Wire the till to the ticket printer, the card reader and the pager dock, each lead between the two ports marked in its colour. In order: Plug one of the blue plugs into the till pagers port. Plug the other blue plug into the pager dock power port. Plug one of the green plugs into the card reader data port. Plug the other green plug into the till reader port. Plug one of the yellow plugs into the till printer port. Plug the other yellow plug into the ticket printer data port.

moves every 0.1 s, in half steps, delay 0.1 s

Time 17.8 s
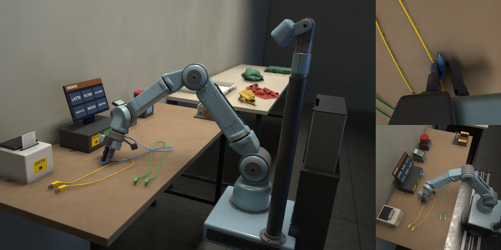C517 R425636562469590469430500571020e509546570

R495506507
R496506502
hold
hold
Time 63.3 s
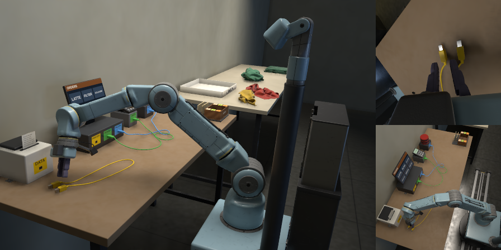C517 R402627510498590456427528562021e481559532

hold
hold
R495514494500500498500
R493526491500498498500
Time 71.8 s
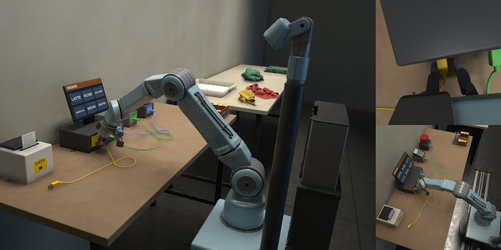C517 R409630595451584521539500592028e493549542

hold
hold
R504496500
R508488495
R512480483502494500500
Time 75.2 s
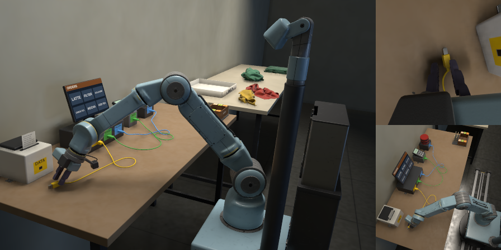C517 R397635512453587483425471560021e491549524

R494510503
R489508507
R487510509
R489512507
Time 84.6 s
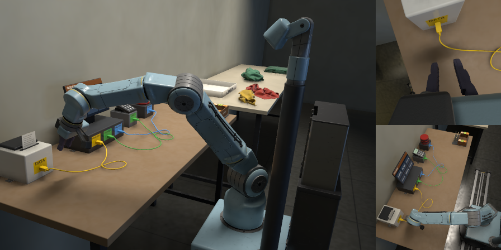C517 R398604516459589518540500592028e499547496

hold
hold
hold
hold
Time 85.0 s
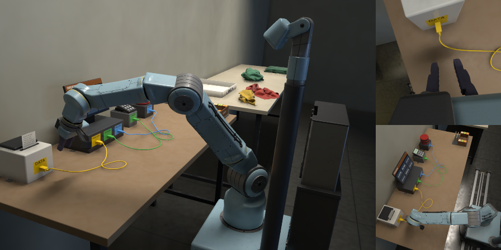C517 R398604516459589518540500592028e499547496

done
